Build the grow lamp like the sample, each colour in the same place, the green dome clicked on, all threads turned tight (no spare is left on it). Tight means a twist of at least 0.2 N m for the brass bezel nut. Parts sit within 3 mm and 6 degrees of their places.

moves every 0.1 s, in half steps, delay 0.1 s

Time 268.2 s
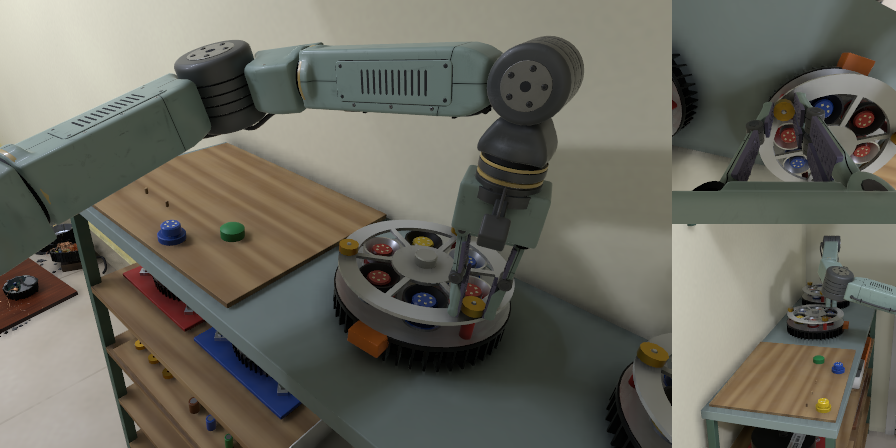C530 R546584355500600500412500548024e467540397

R500500500500612500500e496488499
R500500500500612500500
R500500500500612500500e502502500
R500500500498598500506
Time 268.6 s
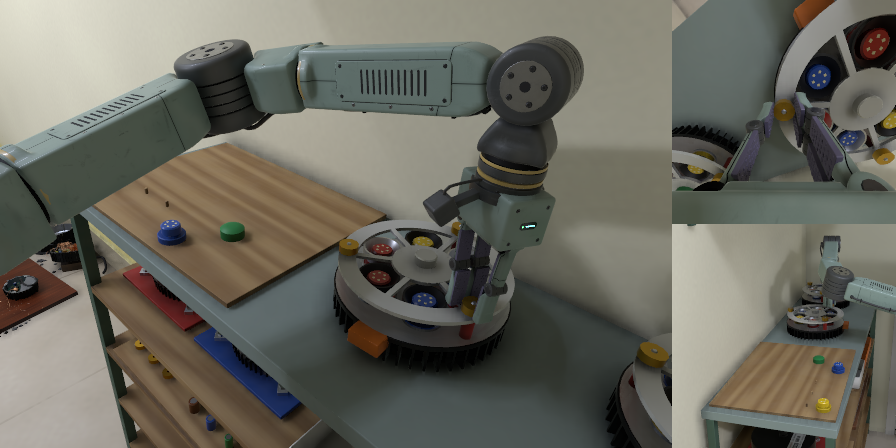C530 R546584355500600500477500597024e467540397

R500500500500524500500
R500500500500448500500
R500500500500406500500
R500500500500396500500
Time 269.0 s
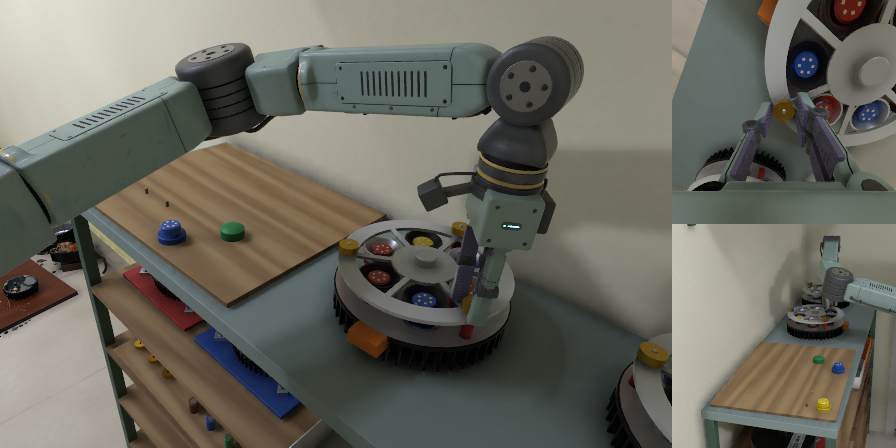C530 R546584355500600500498500600031e467540397

R500500500500396500500
R500500500500398500500
R500500500500398500500
R500498500500398500500
